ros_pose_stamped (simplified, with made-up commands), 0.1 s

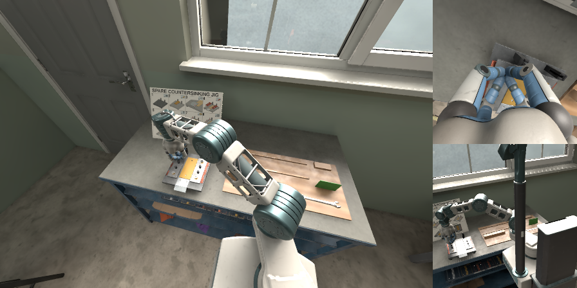R 474 489 62, 11 -4 -99, -40 -92 -1, 4, tips 0 -12 158, 13 0 158, 0 11 157, -12 0 158. Base. Camera 16 182 728, 65 16 -74, 24 -97 0
pose: {position: {x: 0.4737, y: 0.4893, z: 0.0623}, orientation: {x: 0.977, y: -0.205, z: 0.060, w: 0.009}}
gripper: {position: 0.0038}
thumb: {thumb_x: 0.0000, thumb_y: -0.0116, thumb_z: 0.1578}
index: {index_x: 0.0127, index_y: 0.0000, index_z: 0.1581}
middle: {middle_x: 0.0000, middle_y: 0.0112, middle_z: 0.1571}
ring: {ring_x: -0.0119, ring_y: 0.0000, ring_z: 0.1580}
base: {forward: 0.0000, left: 0.0000, turn_left: 0.000}

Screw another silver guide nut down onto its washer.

pose: {position: {x: 0.4748, y: 0.4886, z: 0.0581}, orientation: {x: 0.976, y: -0.211, z: 0.059, w: 0.010}}
gripper: {position: 0.0000}
thumb: {thumb_x: 0.0000, thumb_y: -0.0093, thumb_z: 0.1569}
index: {index_x: 0.0112, index_y: 0.0000, index_z: 0.1570}
middle: {middle_x: 0.0000, middle_y: 0.0089, middle_z: 0.1561}
ring: {ring_x: -0.0090, ring_y: 0.0000, ring_z: 0.1560}
